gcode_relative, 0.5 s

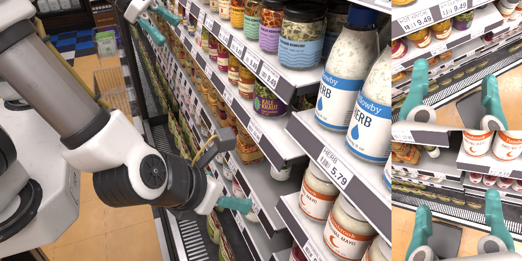R 398 -240 280, 65 28 -71, 43 -90 3, 72. L 404 121 431, 64 -34 -69, -60 -79 -16, 72. Camera 296 -539 649, 17 78 -61, 96 -28 -8

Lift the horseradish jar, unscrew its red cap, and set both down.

T1 G91 G1 X41.6 Y67.5 Z-72.7 A4.9 B-10.9 C-3.3 S72.0
T2 G91 G1 X1.0 Y-66.1 Z-97.0 A13.1 B9.4 C-11.2 S72.0
